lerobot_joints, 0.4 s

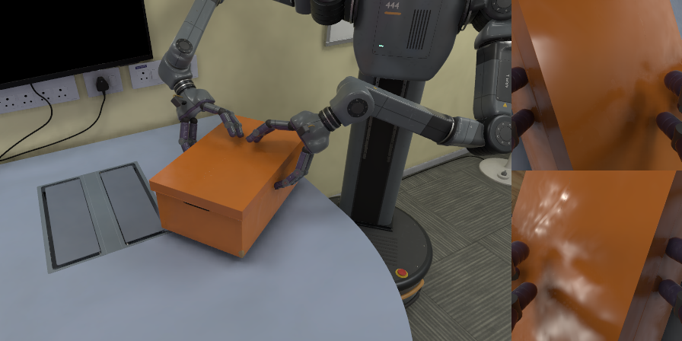R joints 53 111 -74 113 152 -47 58, 491 -458 161, 45 63 -63, 20 -76 -62, 123, tips 22 -71 176, 22 71 176, -22 71 176, -22 -71 176. L joints 34 10 -65 110 37 -61 145, 520 -298 159, 21 -75 -63, -44 -65 62, 123, tips 22 71 176, 22 -71 176, -22 -72 176, -22 71 176. Torso joints 615. Camera 1373 -74 716, -80 -24 -56, -29 96 0
{"right_j1.pos": 52.9, "right_j2.pos": 111.0, "right_j3.pos": -74.2, "right_j4.pos": 112.7, "right_j5.pos": 151.7, "right_j6.pos": -46.7, "right_j7.pos": 57.6, "right_grip.pos": 81, "right_thumb_x.pos": 22.1, "right_thumb_y.pos": -70.6, "right_thumb_z.pos": 175.7, "right_index_x.pos": 22.1, "right_index_y.pos": 71.1, "right_index_z.pos": 175.9, "right_middle_x.pos": -22.1, "right_middle_y.pos": 71.2, "right_middle_z.pos": 175.9, "right_ring_x.pos": -22.1, "right_ring_y.pos": -71.1, "right_ring_z.pos": 176.1, "left_j1.pos": 34.5, "left_j2.pos": 10.4, "left_j3.pos": -65.2, "left_j4.pos": 109.5, "left_j5.pos": 36.7, "left_j6.pos": -60.6, "left_j7.pos": 144.8, "left_grip.pos": 81, "left_thumb_x.pos": 22.1, "left_thumb_y.pos": 70.7, "left_thumb_z.pos": 176.0, "left_index_x.pos": 22.1, "left_index_y.pos": -71.3, "left_index_z.pos": 175.8, "left_middle_x.pos": -22.1, "left_middle_y.pos": -71.7, "left_middle_z.pos": 175.7, "left_ring_x.pos": -22.1, "left_ring_y.pos": 70.7, "left_ring_z.pos": 175.9, "t1.pos": 615.0}

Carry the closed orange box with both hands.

{"right_j1.pos": 52.8, "right_j2.pos": 109.0, "right_j3.pos": -76.4, "right_j4.pos": 111.8, "right_j5.pos": 153.2, "right_j6.pos": -46.0, "right_j7.pos": 54.6, "right_grip.pos": 71, "right_thumb_x.pos": 22.1, "right_thumb_y.pos": -70.5, "right_thumb_z.pos": 175.6, "right_index_x.pos": 22.1, "right_index_y.pos": 59.3, "right_index_z.pos": 177.8, "right_middle_x.pos": -22.1, "right_middle_y.pos": 58.6, "right_middle_z.pos": 177.8, "right_ring_x.pos": -22.1, "right_ring_y.pos": -71.7, "right_ring_z.pos": 176.1, "left_j1.pos": 32.7, "left_j2.pos": 11.2, "left_j3.pos": -65.6, "left_j4.pos": 109.0, "left_j5.pos": 37.0, "left_j6.pos": -57.7, "left_j7.pos": 142.8, "left_grip.pos": 71, "left_thumb_x.pos": 22.1, "left_thumb_y.pos": 70.7, "left_thumb_z.pos": 176.0, "left_index_x.pos": 22.1, "left_index_y.pos": -58.8, "left_index_z.pos": 177.7, "left_middle_x.pos": -22.1, "left_middle_y.pos": -57.2, "left_middle_z.pos": 177.7, "left_ring_x.pos": -22.1, "left_ring_y.pos": 71.0, "left_ring_z.pos": 176.2, "t1.pos": 615.2}
